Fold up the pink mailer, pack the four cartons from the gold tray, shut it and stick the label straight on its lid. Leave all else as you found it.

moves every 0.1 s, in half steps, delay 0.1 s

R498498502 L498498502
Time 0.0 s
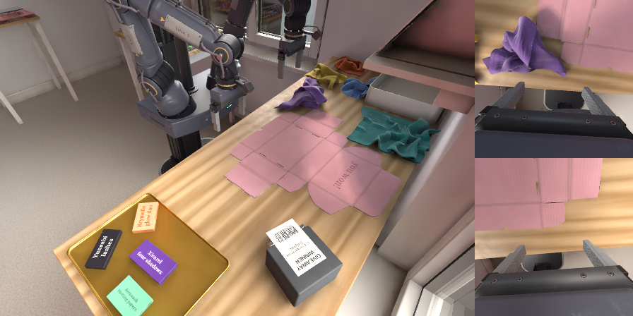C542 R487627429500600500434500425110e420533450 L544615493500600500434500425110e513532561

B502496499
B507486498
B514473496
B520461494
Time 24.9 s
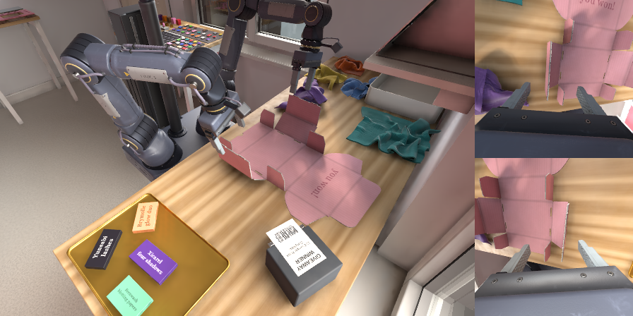C542 R490615396520595523456529415088e403562408 L544615459494596474431477431074e490561534

R512520574483432486500 L414522533490494461469
R517524572483430486500 L409528523490494459500
R521528567485434486500 L412534515492496461500e423540578
R523532567485432486500 L417542507492496465500
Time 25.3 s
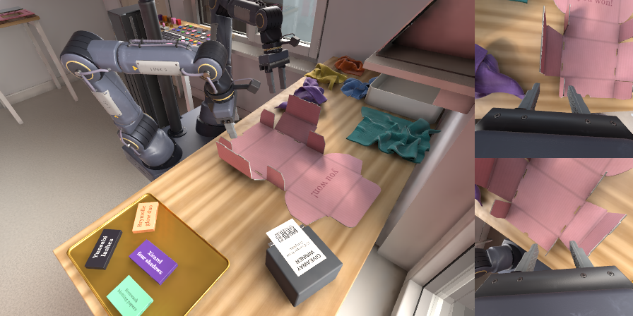C542 R493619411519596521505520402060e405562408 L526620465524592468430493429048e473569555

R523532567485432486500 L446558494494496477500
R525532567485430486500 L478568484
R527532565485432486500 L497548486
R524532561485436486500 L498520496
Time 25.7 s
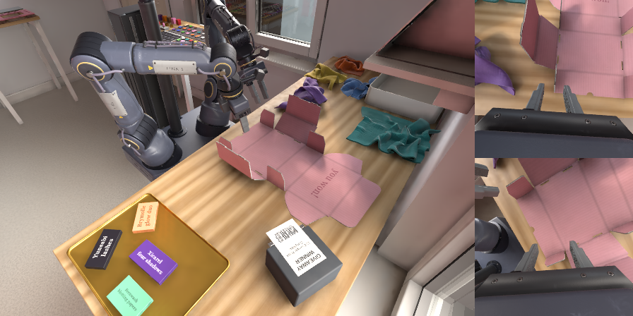C542 R498626425517597520553507416060e411563408 L517633464537586465431500427036e469570557

R514518540491460491500
R503506514
hold
hold
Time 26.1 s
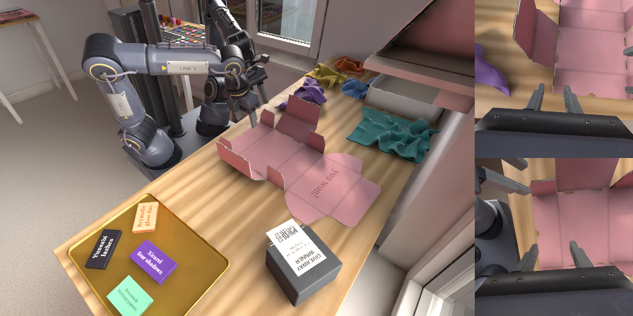C542 R501630432518597518572500431060e414563408 L517634464536586465431500427036e469570557

hold
R498498500500500500500
L500498498
hold
R500500500
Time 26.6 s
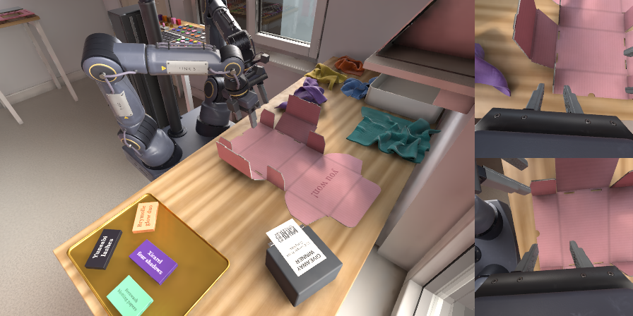C542 R501630432518597518572500431060e414563408 L517633464536586465431500428036e469570557

hold
hold
hold
L511528489
R500498500 L522558478
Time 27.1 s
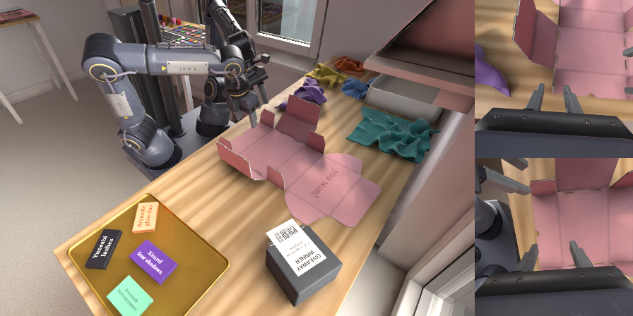C542 R501630432518597518572500431060e414563408 L518635463537586465431500428036e470569555

R500498498 L529572473
R498500498500498500500 L525564474500500500464
R498500500 L514540483
L503514490
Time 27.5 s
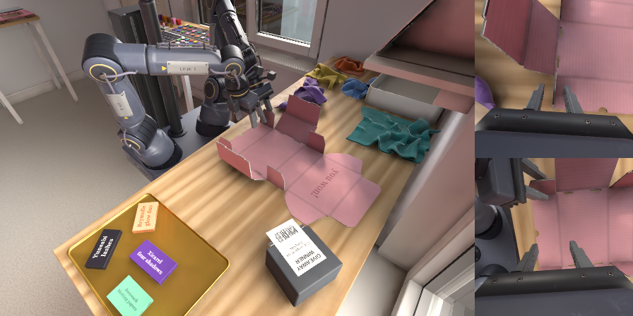C542 R501630431518597519573500431060e414563407 L523648458536587466431500428036e479564545

L496500498
L498498500502500502500
L502494498516500516500
L505490494531500531500
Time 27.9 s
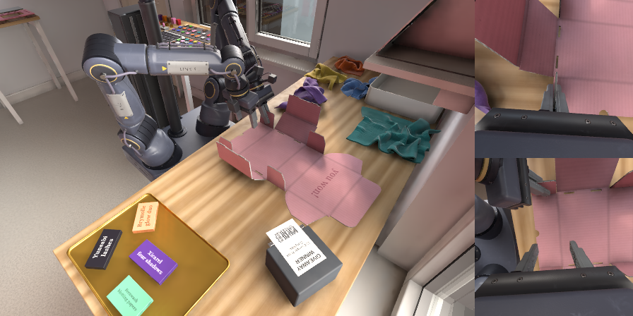C542 R501630432518597519573500431060e414563407 L523648457535588467431500427003e479563544

L507488493538500540500
L507490493538500540500
L507492491538500540500
L507494491540500542500
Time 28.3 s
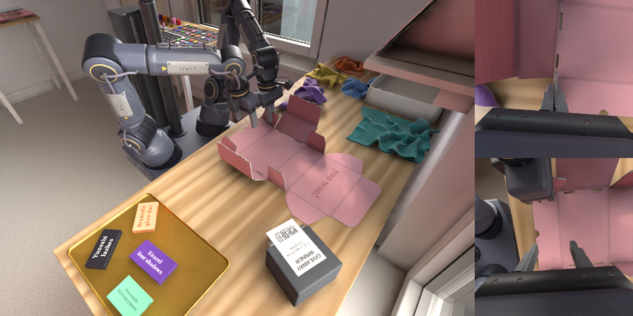C542 R501630432518597519573500431060e414563407 L525646455505600495431500428002e496562528

L509496491540500542500
L509498491540500540500
L509500491538500540500
R500504502 L509500493536500538500
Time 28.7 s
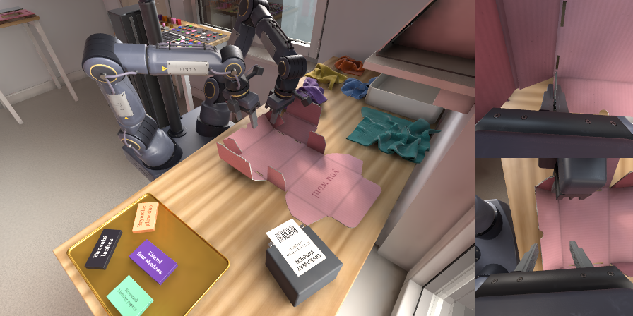C542 R501630432518597519573500431060e414563407 L527645453477595522431500428002e512566509

R505540509 L506500497525500527500
R512578515
R516598522 L498500502
R516592520500500498460 L498500502500500500528
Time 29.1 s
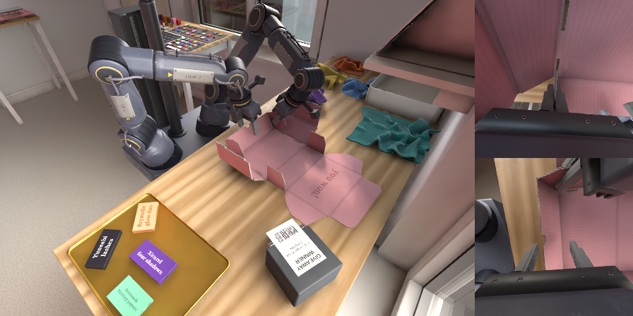C542 R504643434517597519573500431060e420565406 L528645452466589532431500428002e517570502

R509558513500500498460
R502518504500500500460
hold
R498498500500500500460
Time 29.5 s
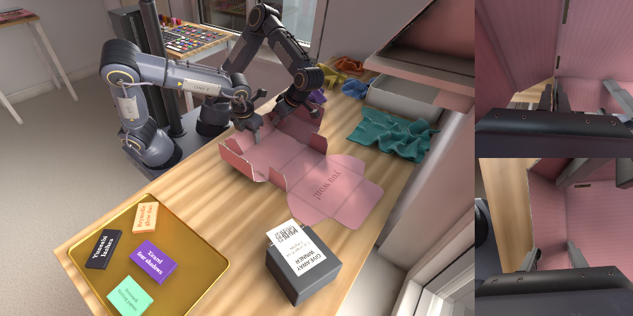C542 R505651436518597519573500431044e424566406 L528645452466589532431500428016e517570502

R496504504502500500490
R493516505504500504490 L500494498
R505516494503500506490 L511462487
R516514484503500506486 L522436478
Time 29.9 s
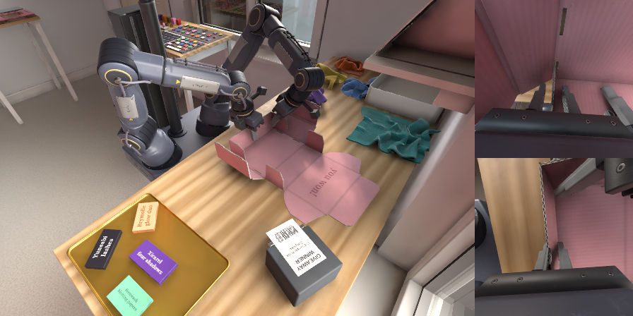C542 R506650435519597517572498431014e424566406 L529642451466588532431500428030e518570501

R516506484504500502500 L518448482
hold
hold
L498498502
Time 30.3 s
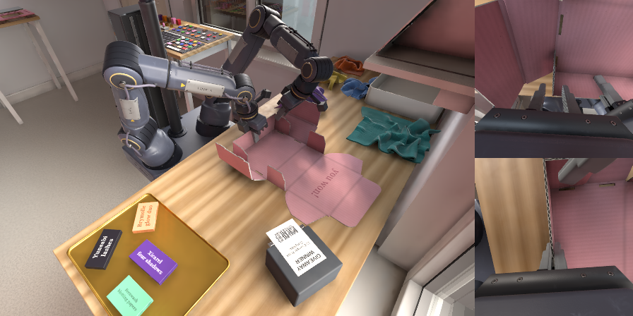C542 R509650433518597518572499431003e426567405 L531636449466588532431500428030e518571500

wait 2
R498510500 L482482482500502500540
R498516500 L466464462498508500540
R498522500 L469460453490530499540
R498528500 L486466456482554498540
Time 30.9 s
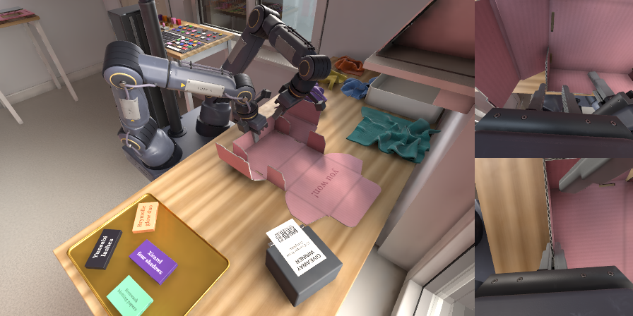C542 R509650433518597518572499431003e426567405 L527631444468589533427499431039e517570496

L512480463476566499540
L533492471476568499530
L549498473476568499500
L553498475476568499500
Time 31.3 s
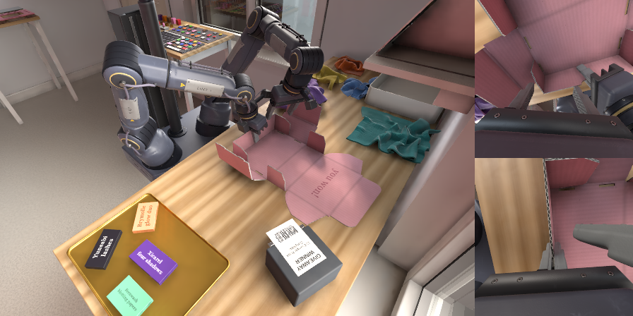C542 R509650433519597518572499431003e426567405 L531627436483594529404491473088e518572494

L555500476476568499500
L557502476476568499500
L563502474476570499500
L565504475476568499500
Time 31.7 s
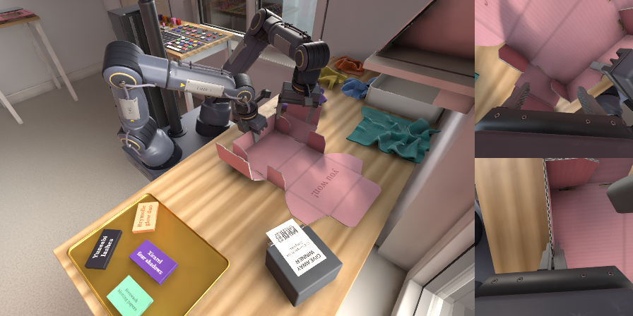C542 R509650433519597518572499431003e426567405 L541628432494598519402490517090e520573494

L567508473474568499500
L565516473476564498500
L551534475484544498500
L532554479494520499500
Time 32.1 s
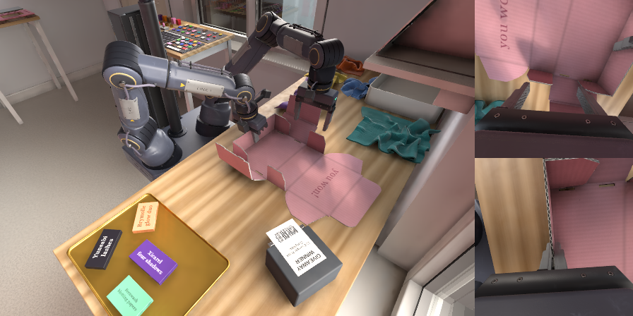C542 R509650433519597518572499431003e426567405 L555630426500600503422498562090e525577496

L515570488498506500500
L504570496
L500556502e515512508
L498538502
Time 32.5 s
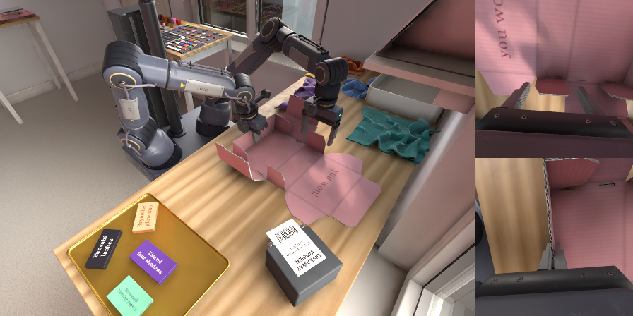C542 R509650433519597518572499431003e426567405 L559645423500600500428500569090e530581495

L498520500
hold
hold
hold
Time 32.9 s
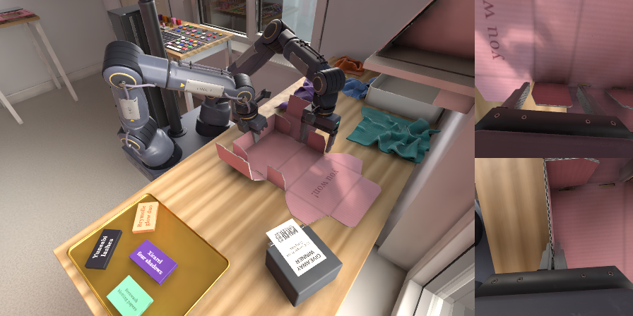C542 R509650433519597518572499431003e426567405 L559648423500600500428500569090e531582495

L493494507
L486490515
L486480515
L487472513
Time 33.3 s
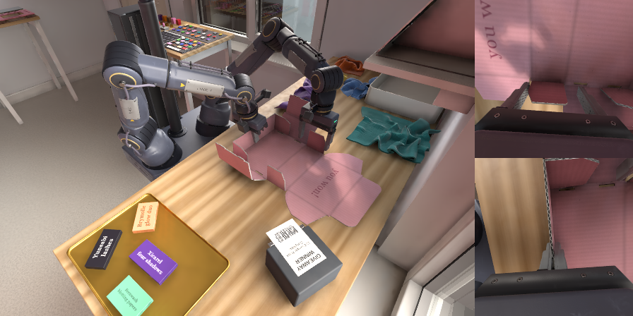C542 R509650433519597518572499431003e426567405 L558646425501600499428501569091e529580498

L482466516
L475464524
L467466531
L458472536
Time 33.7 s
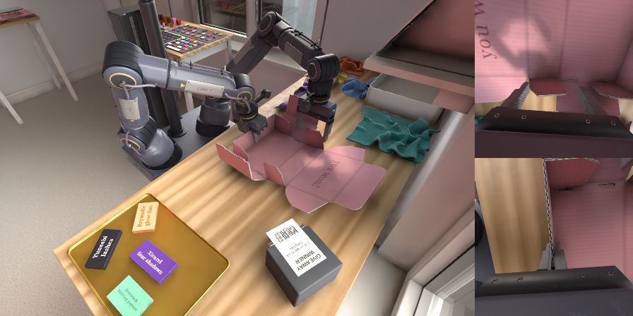C542 R508650433518597519573499431003e426567405 L555639427501600499428502569092e527577500

L454480539
L451488543
L451500543
L453510541504500504471
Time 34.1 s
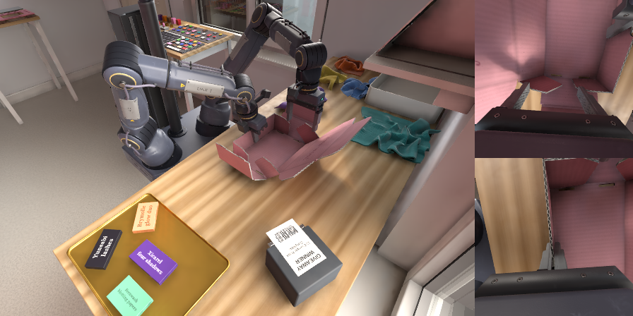C542 R508650433518597519573499432003e426567405 L547634435502600498428503569091e521572508

L462520534
L473524527
L486522517
hold
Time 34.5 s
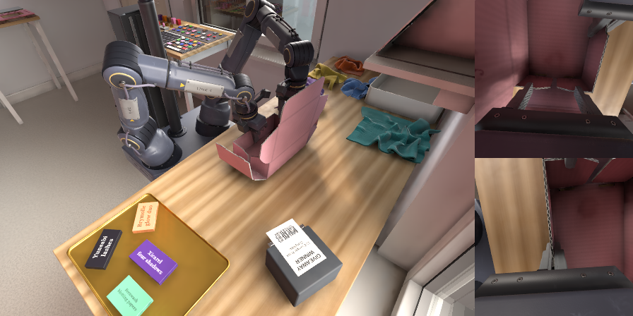C542 R508650433518597519573500432003e427567405 L539636441500600500428500569066e515568515

hold
hold
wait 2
R498516500498502500523
R498506500
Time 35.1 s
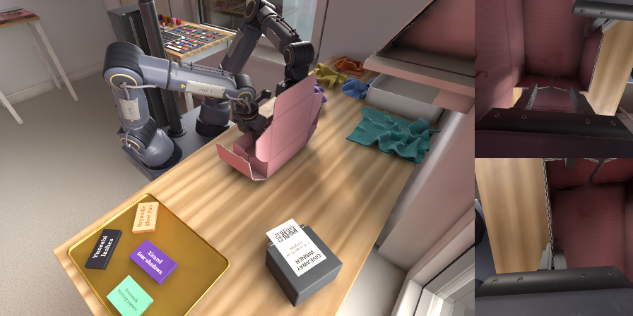C542 R508650433517596520573501432003e427567404 L539636442499600500428499569063e515568515

R498504500
R496496498
R491460491
R486416482
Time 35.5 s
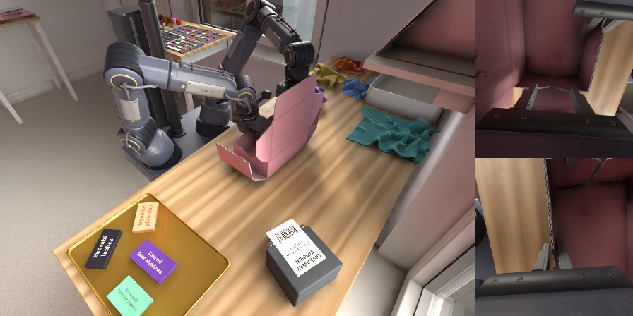C542 R508650433517597519573501431021e426567405 L539636441499600500428499569063e515568515

R482396480
R480398476500500500524
R481424452
R481452428
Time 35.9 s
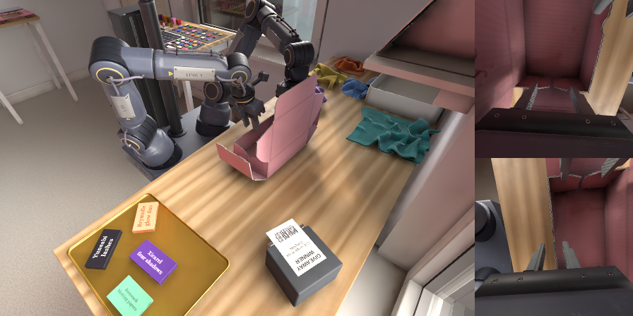C542 R504629428518597519572500431047e416564406 L540636441500600500428500569062e515568515

R481466412
R481468412502504500500
R476472407512526505500
R467480408519552510500
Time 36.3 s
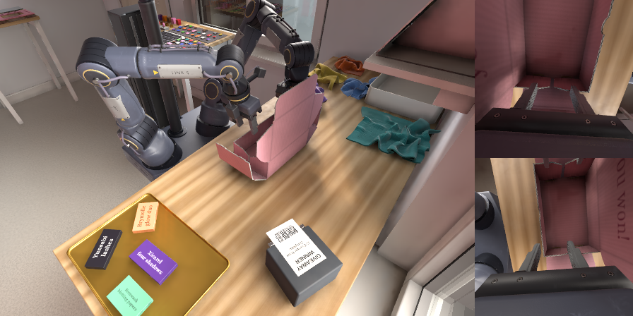C542 R501622411518596519572500430050e412564404 L540636441500600500428500569062e515568515

R457486407523564514500
R449488408525566515500
R445494412527566513500
R442498416525566513500
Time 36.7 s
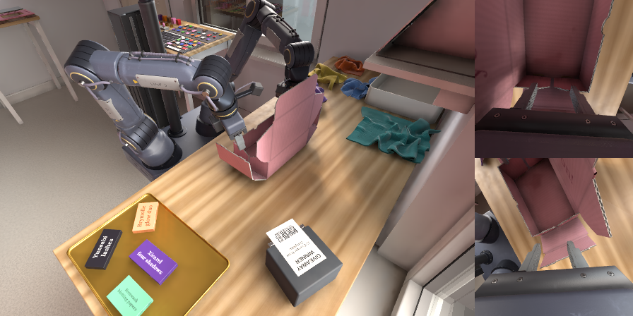C542 R491618389520594528531521407050e406565401 L540636441500600500428500569062e515568515

R438506417525568515500
R442520424527566515500
R451548445525564513500
R463574466525566513500
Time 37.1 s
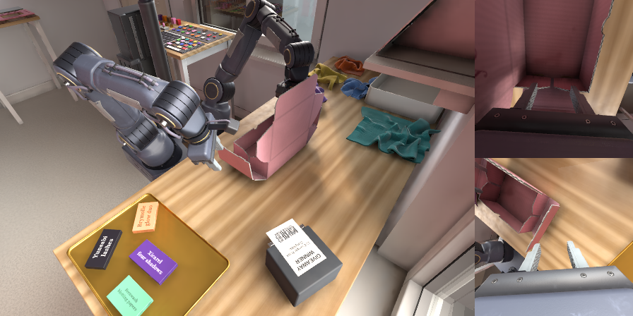C542 R479621373526590535482540410050e401565400 L540636441500600500428500569062e515568515

R473590487525566515500
R480588500523560512500
R489558505515540508500
R496518504
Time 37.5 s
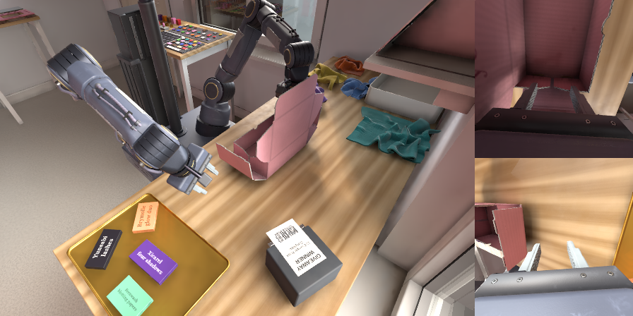C542 R474637370533587536445549433050e399566400 L540636441500600500428500569062e515568515

hold
hold
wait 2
R502500500
hold
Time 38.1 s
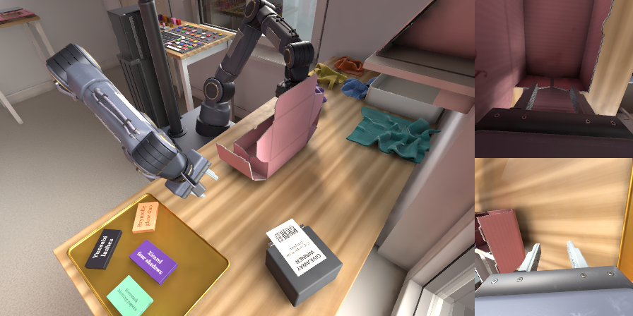C542 R473640370535586536440550437050e398566400 L540636441500600500428500569062e515568515

R502498502
R502498502
hold
hold
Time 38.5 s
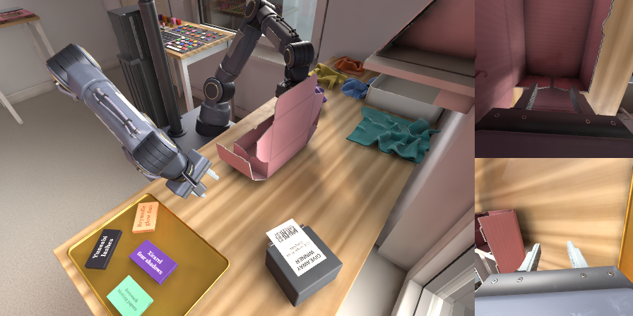C542 R474640370535586536441550437050e399566400 L540636441500600500428500569062e515568515

R522508524
R545516549
R556512562
R554498560
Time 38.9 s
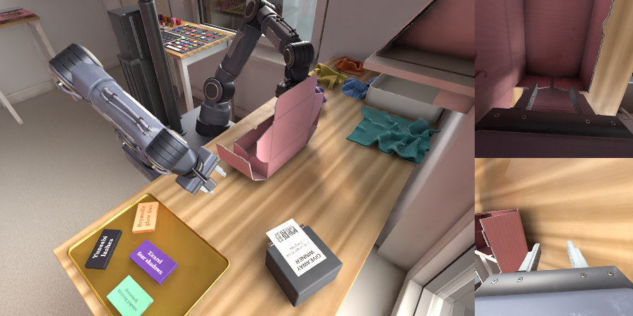C542 R480642376535586536440550437050e400566400 L540636441500600500428500569062e515568515

R552478558
R551464556
R552464556
R552474558
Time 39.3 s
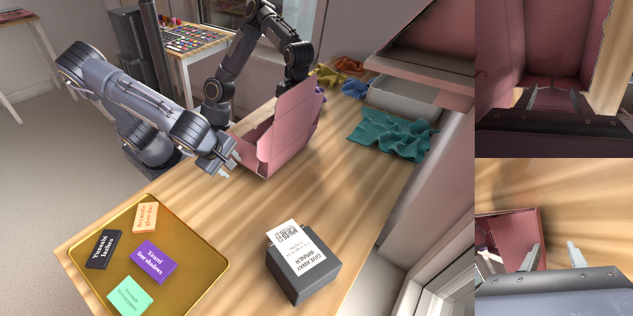C542 R492636389535587536440550437050e404565402 L540636441500600500428500569062e515568515

R552480556
R547486549
R542492545
R538498540498500500500
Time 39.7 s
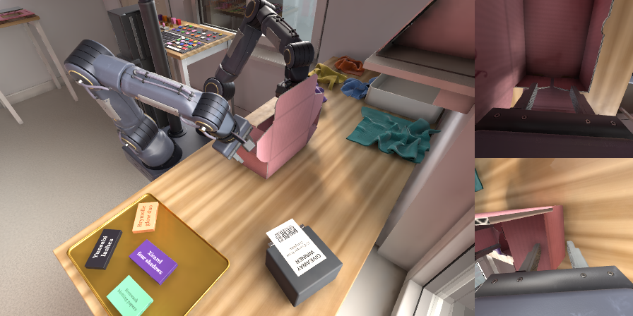C542 R501634399535587536440550437049e408565402 L540636441500600500428500569062e515568515

R525512527482500502500
R513526507461502504497
R511534493449506505500
R514538483441508504493
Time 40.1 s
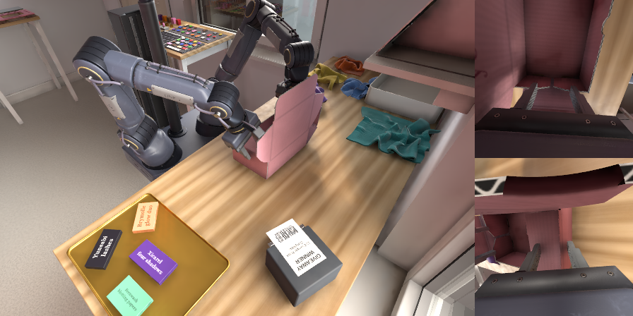C542 R506638403533593515438533429047e413563407 L540636441500600499428501569062e515568515

R517538476438510500500
R517536472440512494493
R517528468447512486500
R515520469457510483490
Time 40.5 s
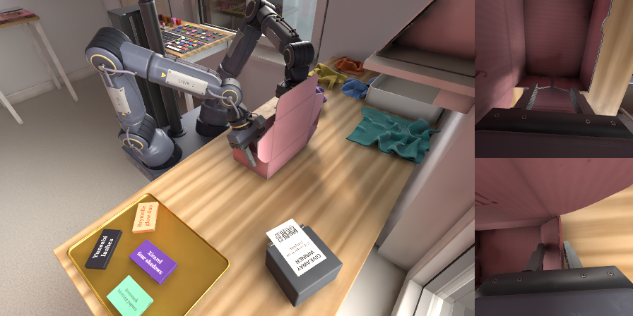C542 R510645397536590474433505426036e418561415 L540636441500600499428501569062e515568515

R505516474473506487500
R492520479490504495497 L500514502
R490524483498502500500
R491524489500502502474
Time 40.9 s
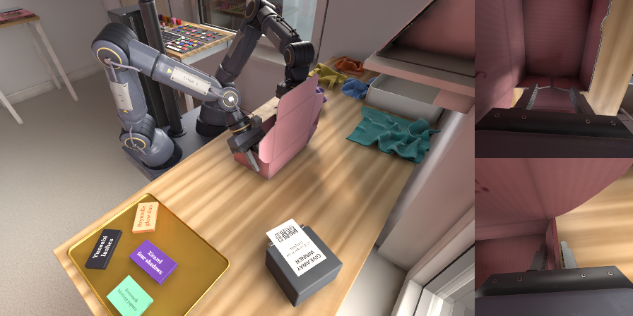C542 R511648394541583463432501427026e419560418 L540636441500600499427501569062e515568515

R493520491
hold
hold
hold
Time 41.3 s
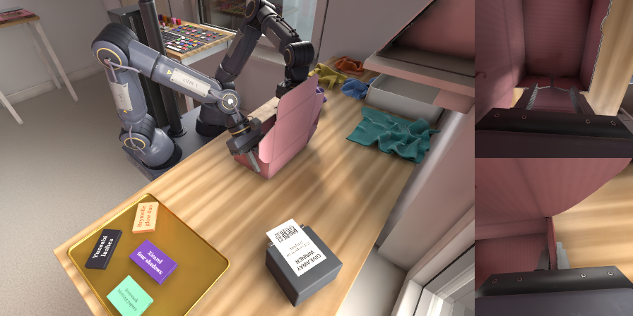C542 R510648394540584463432501427009e419560418 L540636441500600499427501569062e515568515

hold
hold
hold
hold
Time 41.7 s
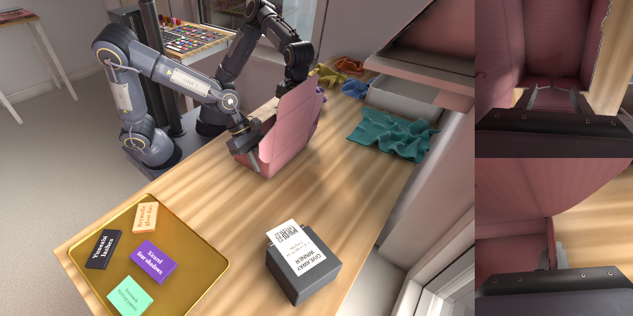C542 R510648394540584463432500427009e419560418 L540636441500600499427501569062e515568515

hold
hold
hold
R500526498
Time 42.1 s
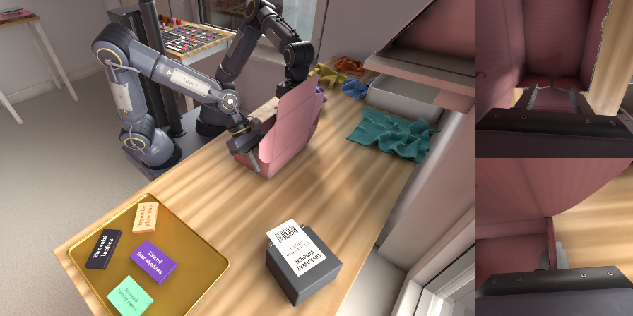C542 R510648394540584463432500427008e419560418 L540636441500600499427501569062e515568515

R500534500
R500536500
R500536500500504500510
R500536500500504500504
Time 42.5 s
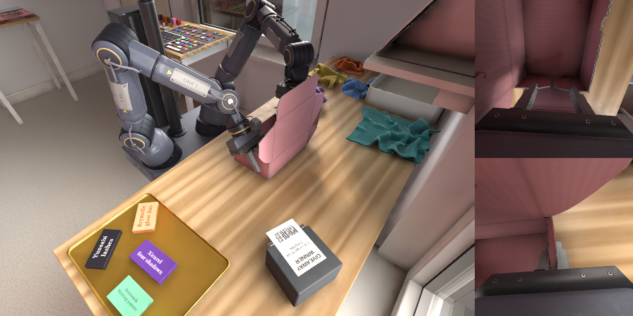C542 R510649394540584463432501427009e419560418 L540636441500600499427501569062e515568515

hold
hold
R500530498498504502504
R500528496489508505500
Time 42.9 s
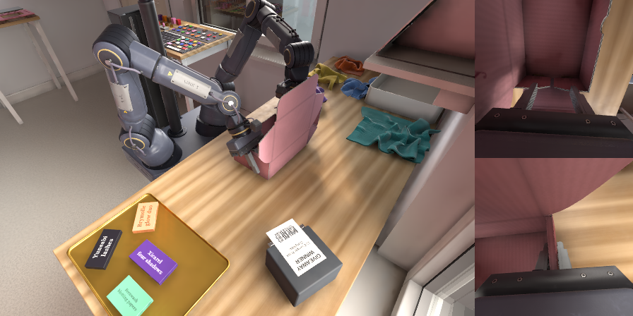C542 R510650394539585465432501427013e420561417 L540636441500600500428501569062e515568515

R503528494483512506500
R504528496483512504500
R504526498488510501500
R506516499495502493500
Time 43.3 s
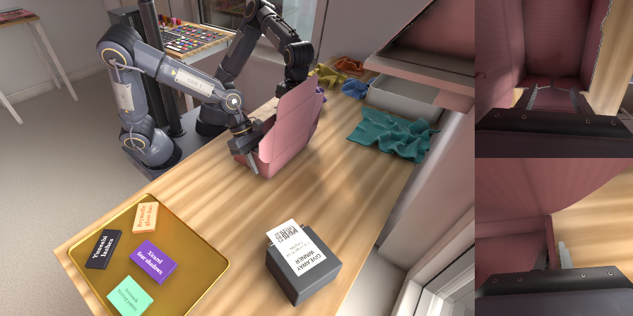C542 R510650394534586461430496428017e422561418 L540636441500600500428501569062e515568515

R506506499499498488500
R504504496
R502506496494502495500
hold
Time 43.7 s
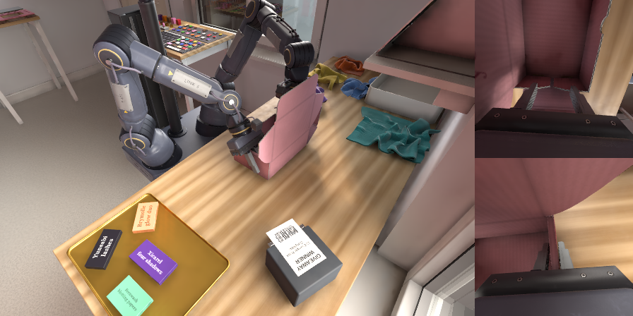C542 R511649394539585464432500427017e420561418 L540636441500600499428500569062e515568515

R500508496496502498500
R500508496498502498483
hold
hold
R500508496
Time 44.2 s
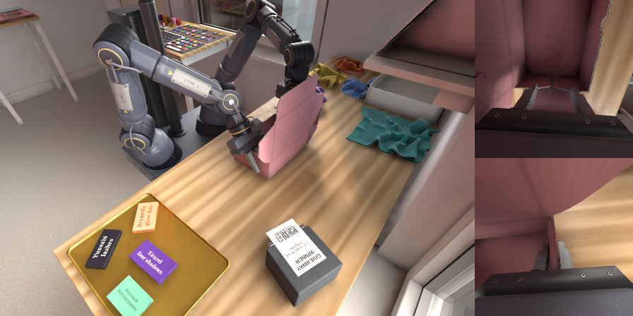C542 R511649394540584464431501427015e420561418 L540636441500600499428500569062e515568515

hold
R502516500
R502522500
R502528500
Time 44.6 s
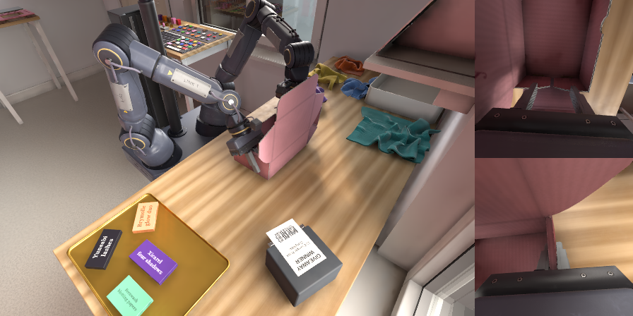C542 R510649394539584464432500427009e420561418 L540636441500600500428500569062e515568515

R502534498
hold
R502534498498502498510
R502534498498502498504
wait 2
R502530498
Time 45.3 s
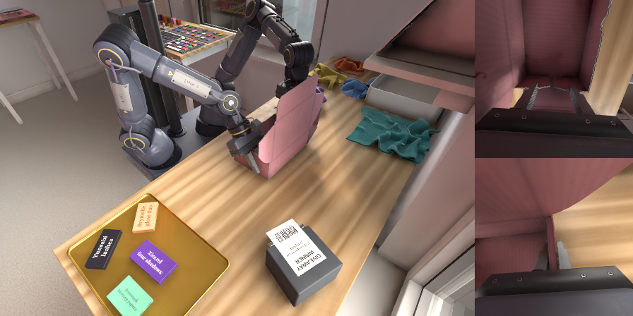C542 R510650394539585464432501427013e420561418 L540636441500600500428501569062e515568515

hold
hold
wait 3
R503514494
R503504494492504497487 L500508502
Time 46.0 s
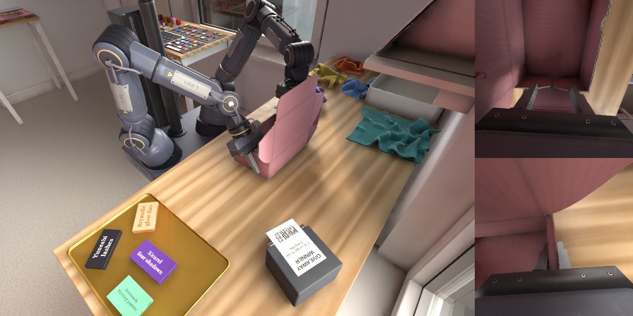C542 R510650394539586466432502427013e420561417 L540636441500600500428500569062e515568515

R503502494 L500488502
R502504496 L502464502500500500488
L501440506
L505430515
